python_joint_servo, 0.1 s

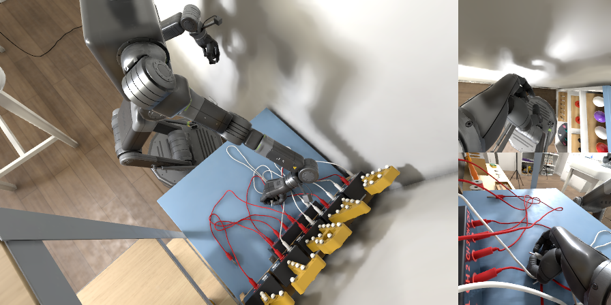R joints 38 7 54 50 -63 -105 160, 307 -543 -3, -13 -40 -91, -95 31 -1, 1, tips 20 34 107, 19 56 108, 6 44 74, -10 40 66, -21 39 59. L joints -16 12 -18 141 5 -100 89, 261 114 110, 3 -64 -77, -54 -66 53, 8, tips 18 -31 106, 18 -63 108, 7 -44 74, -10 -41 66, -21 -39 60. Torso joints 362. Base. Camera 77 -608 940, 13 33 -94, 95 -30 3
right.servo_j([0.671, 0.129, 0.945, 0.869, -1.095, -1.831, 2.796])
right.gripper.move(0.001)
right.move_thumb(0.020, 0.034, 0.107)
right.move_index(0.019, 0.056, 0.108)
right.move_middle(0.006, 0.044, 0.074)
right.move_ring(-0.010, 0.040, 0.066)
right.move_little(-0.021, 0.039, 0.059)
left.servo_j([-0.272, 0.210, -0.314, 2.454, 0.084, -1.748, 1.548])
left.gripper.move(0.008)
left.move_thumb(0.018, -0.031, 0.106)
left.move_index(0.018, -0.063, 0.108)
left.move_middle(0.007, -0.044, 0.074)
left.move_ring(-0.010, -0.041, 0.066)
left.move_little(-0.021, -0.039, 0.060)
torso.move(0.362)
base.move(0.000, 0.000, 0.000)

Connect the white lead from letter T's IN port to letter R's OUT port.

right.servo_j([0.670, 0.127, 0.942, 0.860, -1.096, -1.830, 2.798])
right.gripper.move(0.000)
right.move_thumb(0.018, 0.040, 0.103)
right.move_index(0.019, 0.050, 0.105)
right.move_middle(0.007, 0.044, 0.071)
right.move_ring(-0.010, 0.040, 0.063)
right.move_little(-0.021, 0.039, 0.057)
left.servo_j([-0.272, 0.209, -0.314, 2.454, 0.084, -1.749, 1.548])
left.move_index(0.018, -0.064, 0.108)
left.move_middle(0.007, -0.043, 0.074)
left.move_ring(-0.010, -0.040, 0.065)
